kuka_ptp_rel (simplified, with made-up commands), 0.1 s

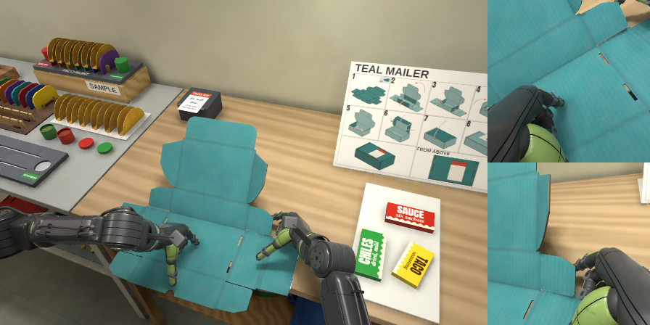R joints 30 43 -33 91 78 -47 30, 537 -165 877, -7 74 -67, 100 4 -5, 73, tips 15 -12 123, 15 107 123, 6 44 75, -10 40 66, -21 39 60. L joints 53 24 -73 113 33 -90 85, 419 2 860, -16 -19 -97, -98 -5 17, 74, tips 15 12 123, 16 -110 122, 6 -44 75, -10 -40 67, -21 -39 60. Torso joints 424. Base. Camera 96 -328 1580, 65 31 -69, 36 -93 -7

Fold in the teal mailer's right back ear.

R: PTP_REL {A1 -1.15, A2 1.09, A3 0.17, A4 2.96, A5 -1.73, A6 0.23, A7 2.31}
R: GRIP(72.1)
L: PTP_REL {A1 0.39, A2 -0.34, A3 1.11, A4 -1.59, A5 2.94, A6 -0.40, A7 -1.03}
L: GRIP(73.5)
